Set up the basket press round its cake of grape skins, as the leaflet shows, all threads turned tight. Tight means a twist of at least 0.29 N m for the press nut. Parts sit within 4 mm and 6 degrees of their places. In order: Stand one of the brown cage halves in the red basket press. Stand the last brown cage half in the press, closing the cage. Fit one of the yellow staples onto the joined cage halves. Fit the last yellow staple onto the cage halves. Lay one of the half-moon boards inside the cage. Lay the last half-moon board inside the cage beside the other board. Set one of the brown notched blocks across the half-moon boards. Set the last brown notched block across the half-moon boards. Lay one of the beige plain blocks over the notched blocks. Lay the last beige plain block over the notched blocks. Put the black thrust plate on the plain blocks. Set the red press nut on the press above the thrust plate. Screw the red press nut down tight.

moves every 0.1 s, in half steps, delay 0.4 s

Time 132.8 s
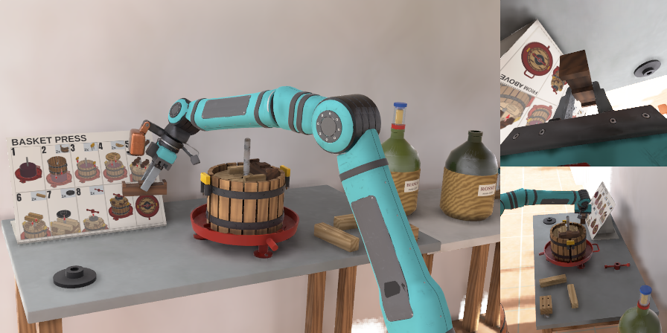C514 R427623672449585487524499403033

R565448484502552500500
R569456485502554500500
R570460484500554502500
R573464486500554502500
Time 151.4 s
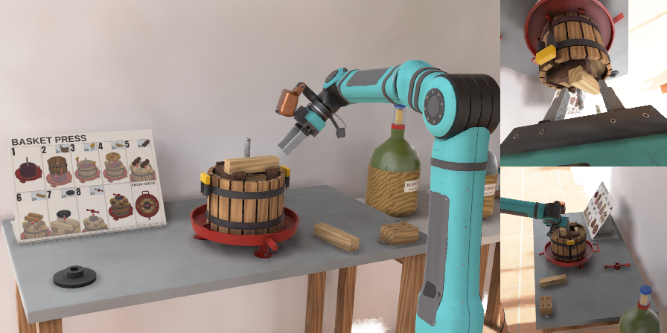C514 R524595668433574492511500401056

R586604481500550498500
R585598477500550498500
R582590475499550498500
R582582474501550497500
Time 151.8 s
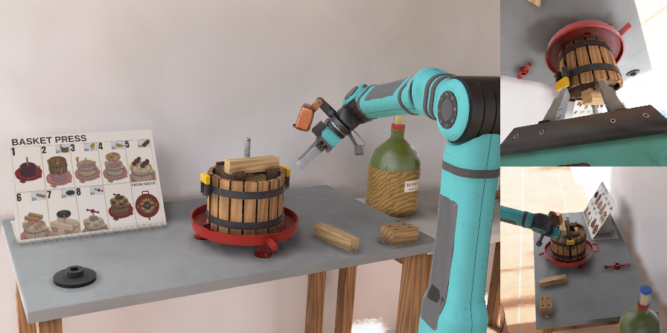C514 R537605668434574511484500401056

R580574475501550497500
R579570474501552497500
R577566473499552498500
R573564476499550498500
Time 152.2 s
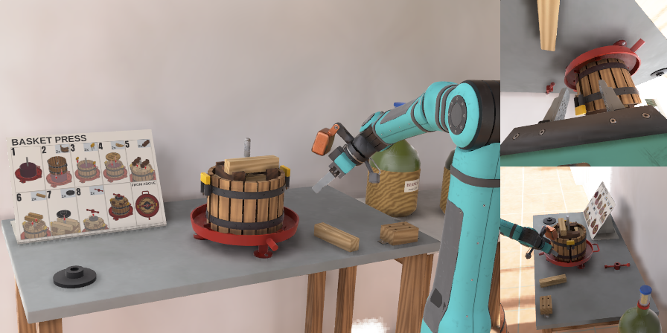C514 R551622665440575530455499411056

R566562480499546498500
R553560487500538497500
R537556494501530499500
R523544498501520498500
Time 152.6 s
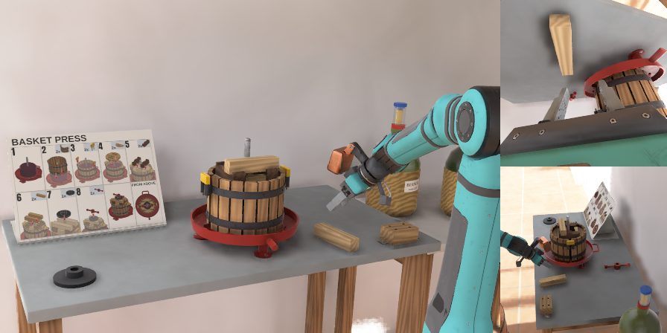C514 R562632662450575543435499424056

R512528502
hold
hold
hold
